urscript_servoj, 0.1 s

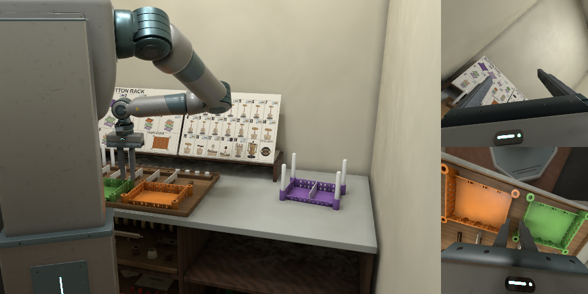R joints 52 38 -85 116 -125 86 98, 450 -158 86, -1 0 -100, 34 94 0, 26. L joints -8 21 -24 121 -19 9 93, 525 68 347, 75 -56 37, -57 -25 78, 128. Torso joints 831. Base. Camera -1023 -166 624, 93 -22 -28, -23 -97 0
servoj([0.9042, 0.6669, -1.4850, 2.0252, -2.1797, 1.5047, 1.7035]) # right
rq_move(204) # right
servoj([-0.1477, 0.3602, -0.4131, 2.1192, -0.3255, 0.1555, 1.6208]) # left
rq_move(0) # left
set_torso([0.831])
set_base([0.000, 0.000, 0.0000])

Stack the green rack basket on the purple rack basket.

servoj([0.8826, 0.5949, -1.4712, 1.9681, -2.2086, 1.5210, 1.8302]) # right
servoj([-0.1478, 0.3606, -0.4133, 2.1186, -0.3254, 0.1568, 1.6208]) # left
